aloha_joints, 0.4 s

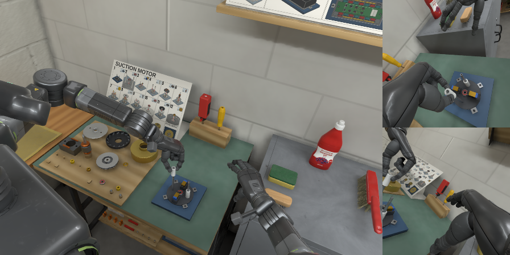R joints 96 53 -128 87 -135 -31 -135, 558 -184 152, 33 56 -76, 49 59 64, 96, tips 15 -12 123, 21 106 124, 4 106 125, -13 107 122, -28 104 102. L joints 91 33 -101 106 63 -47 54, 473 13 144, -9 -14 -99, -84 54 0, 3, tips 16 -34 124, 16 -59 125, 7 -45 63, -10 -43 56, -22 -42 51. Torso joints 319. Base. Camera -17 -388 868, 63 44 -64, 62 -79 7
[1.581, 0.585, -1.759, 1.845, 1.100, -0.820, 0.944, 0.03, 0.016, -0.034, 0.124, 0.016, -0.059, 0.125, 0.007, -0.045, 0.063, -0.010, -0.043, 0.056, -0.022, -0.042, 0.051, 1.669, 0.921, -2.238, 1.511, -2.352, -0.533, -2.354, 1.00, 0.015, -0.012, 0.123, 0.021, 0.106, 0.124, 0.004, 0.106, 0.125, -0.013, 0.107, 0.122, -0.028, 0.104, 0.102, 0.319, 0.000, 0.000, 0.000]

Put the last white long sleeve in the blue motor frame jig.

[1.565, 0.583, -1.763, 1.841, 1.081, -0.812, 0.948, 0.00, 0.017, -0.045, 0.120, 0.018, -0.048, 0.122, 0.007, -0.045, 0.063, -0.011, -0.042, 0.056, -0.021, -0.041, 0.051, 1.669, 0.921, -2.238, 1.511, -2.352, -0.533, -2.354, 1.00, 0.015, -0.012, 0.123, 0.021, 0.106, 0.124, 0.004, 0.106, 0.125, -0.013, 0.107, 0.122, -0.028, 0.104, 0.102, 0.319, 0.000, 0.000, 0.000]
